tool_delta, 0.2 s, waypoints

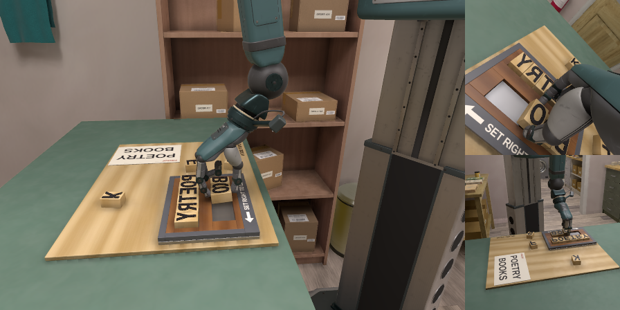R -25 310 544, 9 100 -2, -98 8 -16, 25, tips 14 18 125, 15 72 126, 6 45 66. Base. Camera 359, 0 39 92, 100 0 0

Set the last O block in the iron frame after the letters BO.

R498498508490500500485t501504499i500497499m500499501 B501500500
